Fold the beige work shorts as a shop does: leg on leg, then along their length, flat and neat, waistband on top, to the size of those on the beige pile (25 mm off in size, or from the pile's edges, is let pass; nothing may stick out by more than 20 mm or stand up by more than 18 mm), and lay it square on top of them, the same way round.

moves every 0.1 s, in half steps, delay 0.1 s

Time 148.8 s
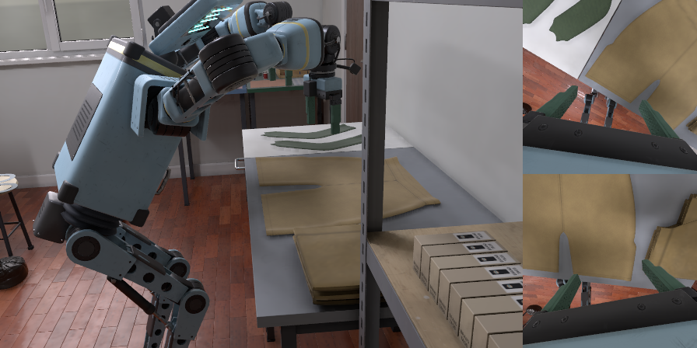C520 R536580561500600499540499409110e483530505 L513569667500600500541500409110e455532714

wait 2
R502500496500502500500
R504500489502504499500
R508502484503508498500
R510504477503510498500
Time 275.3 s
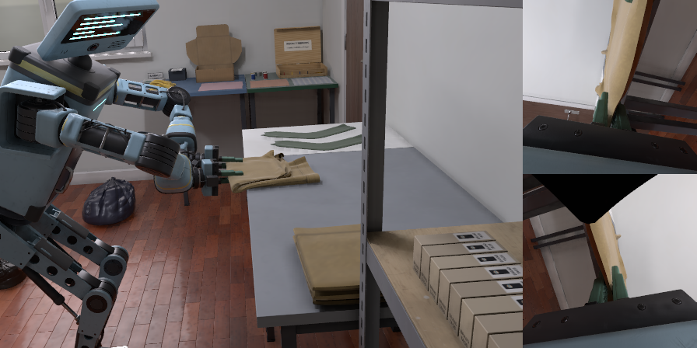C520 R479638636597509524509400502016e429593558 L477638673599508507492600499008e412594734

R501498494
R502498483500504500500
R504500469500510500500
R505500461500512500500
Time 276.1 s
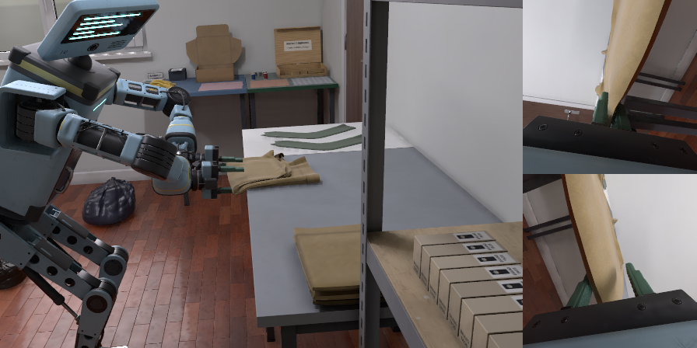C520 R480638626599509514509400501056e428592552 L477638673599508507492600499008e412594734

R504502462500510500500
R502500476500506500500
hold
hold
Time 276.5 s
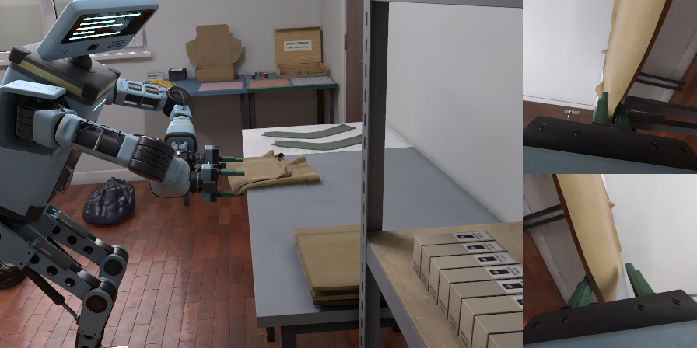C520 R481638618599509507509400501056e427592549 L477638673599508507492600499008e412594734

R501500502500500500486
hold
hold
hold
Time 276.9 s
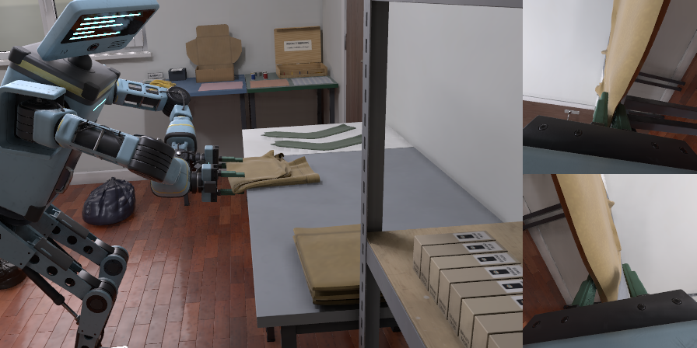C520 R481638618599509507509400501042e427592549 L477638673599508507492600499008e412594734

R500500500500500500486
R500502500
hold
hold
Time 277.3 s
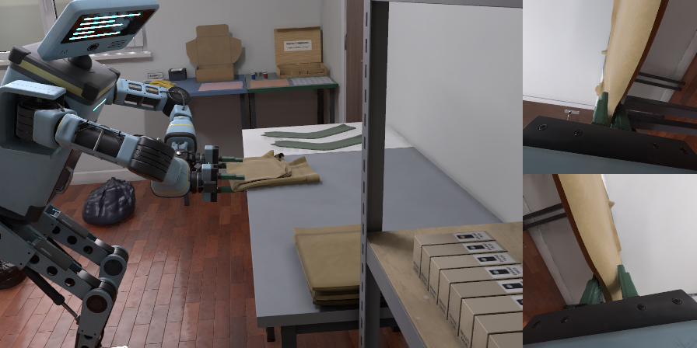C520 R481638618599509507509400501028e427592549 L477638673599508507492600499008e412594734

R500500500499500498490
R500500500499500498490
R500500500500500500495
hold
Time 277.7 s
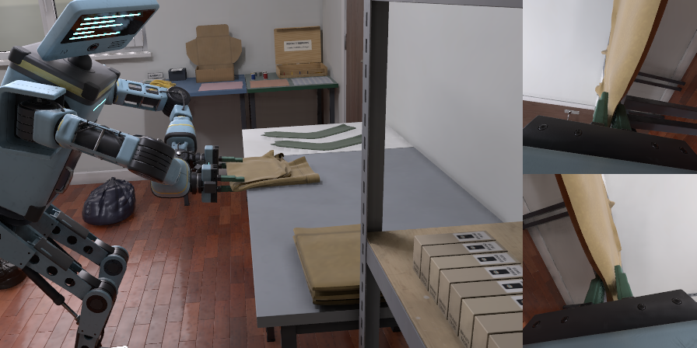C520 R481638618599509507509400501018e427593549 L477638673599508507492600499008e412594734

hold
R500500500500500500492
hold
hold
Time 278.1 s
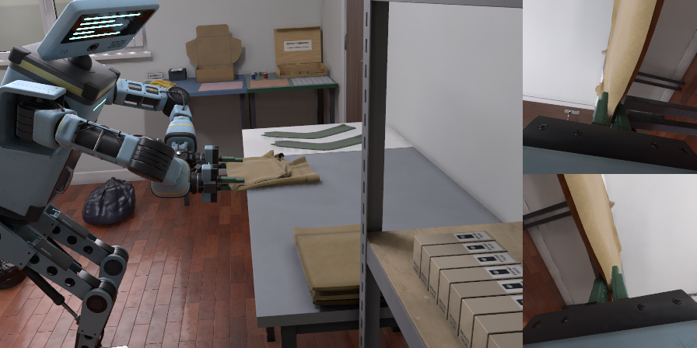C520 R481638618599509507509400501008e427593549 L477638673599508507492600499008e412594734

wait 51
R500492500500500503500 L500492500501500504500
R500484500499500506500 L502484499500498507500
R500478500500500507500 L503478500499498508500
R500478500500500510500 L503478500499500508500e503474508
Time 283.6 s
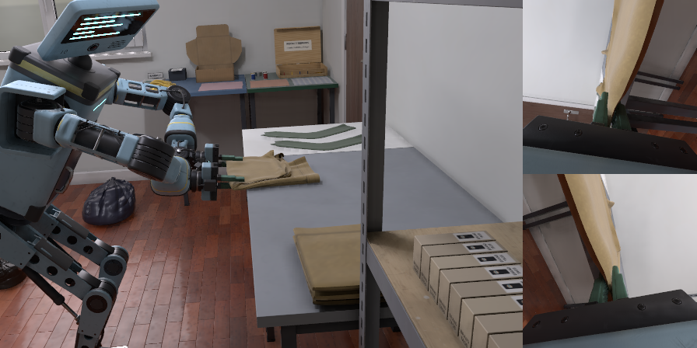C520 R481636618599511507511401501008e427591548 L477636673599511507489599499008e412592735

R502474499498500511500 L503474500498500511500
R503472500498500511500 L502474499500500513500
R503472500500500513500 L503472500500500513500
R503472500498500514500 L504470502499500516500
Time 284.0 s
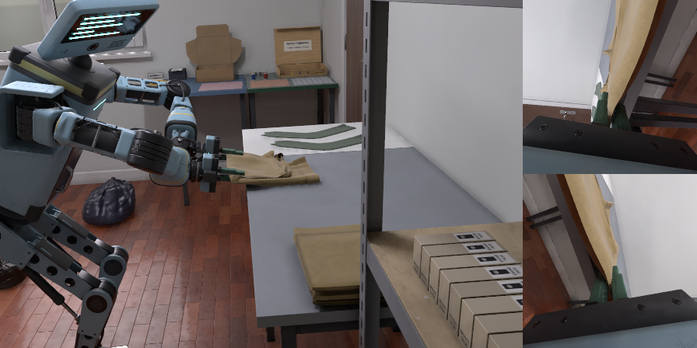C520 R481631618598519507519402501008e428586546 L477631673598519507481598499008e413587737

R507468500498500517500e504460492 L507470502499500518500
R508466501499500518500 L510466503499500518500
R510466503499500518500 L511466504499500518500e500456510
R510466503497500520500 L510466503499500521500
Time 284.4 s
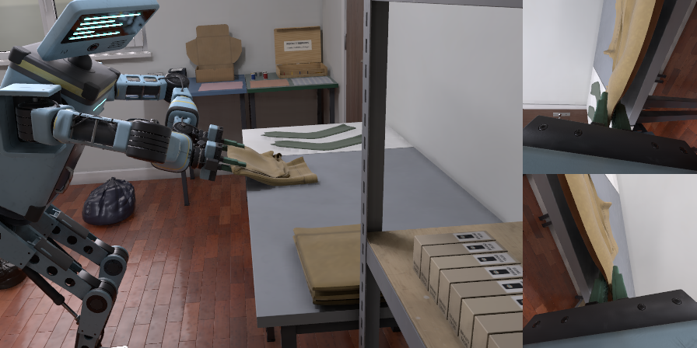C520 R483624619595531507531405502008e428579543 L479624673595531507470595498008e413580740

R510464503497500522500 L510464503497500522500
R507464502497500522500 L508464504498500524500
R504462502497502522500 L505462504498502524500
R500460503498502524500 L502460503498502524500
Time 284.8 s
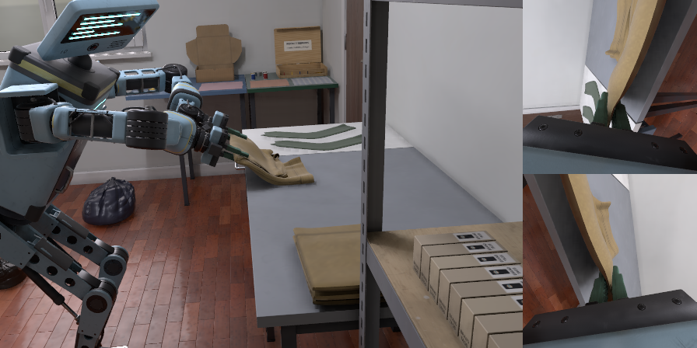C520 R485617619589546506545411503008e428570542 L481617674589546506454589497008e412571742

R496458505498502524500 L502458506498502524500
R496456505498504524500 L500456507499502526500
R493456508497506525500e502456516 L500456510499504526500e490452507
R492456509498506527500e502456519 L501456512498506527500e495470504
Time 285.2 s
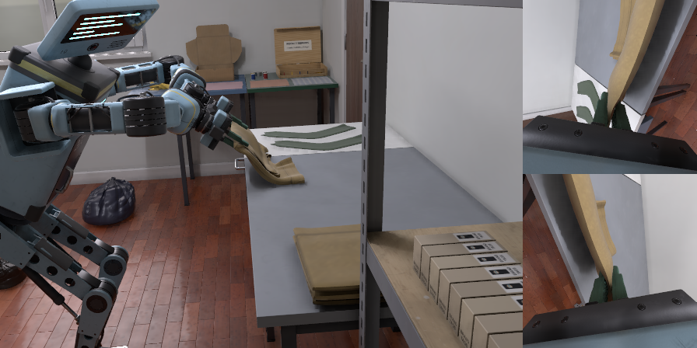C520 R484608620579561504561421503008e428562543 L481608675579561504439579497008e411562743

R488456511499506526500e501462522 L501456512499506528500e488460504
R488458511499508526500 L501458512499508528500
R487460512499508526500 L501458512499508526500
R485460514499508526500 L501462514501508524500
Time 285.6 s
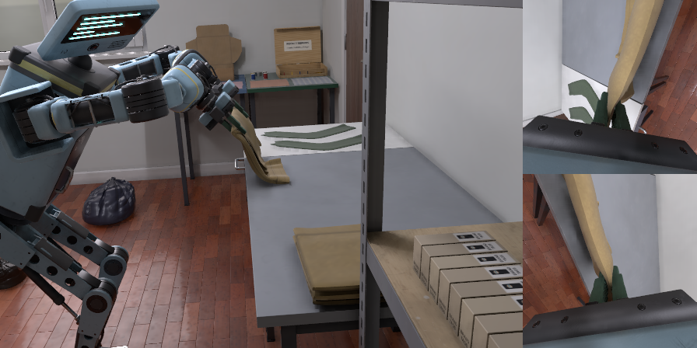C520 R482599623566575500575434500008e429554548 L482599677565576500424565500008e409553744

R482462516500510523500 L500462517501510524500
R479466519500512523500 L497464520500510523500
R474466522500512523500 L496464521501512522500
R469466526501512522500 L493466523503512523500
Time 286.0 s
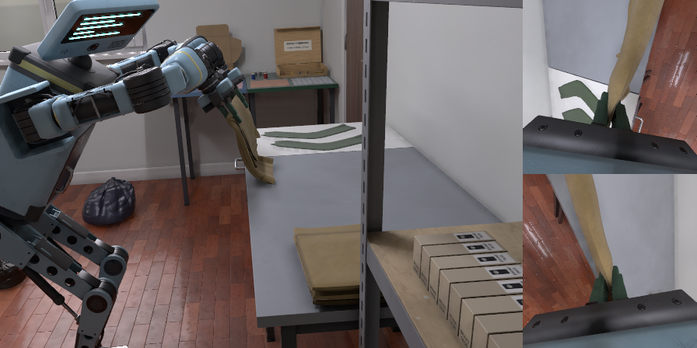C520 R478591626551586497586449494008e429549554 L482591681551586496414551506008e408549744

R465468527503514520500 L488468524504514522500
R462468529503516520500 L488468527503516520500
R456470531503518520500 L488470527503516520500
R454474532502518519500e496478538 L486474528503516518500e496482495
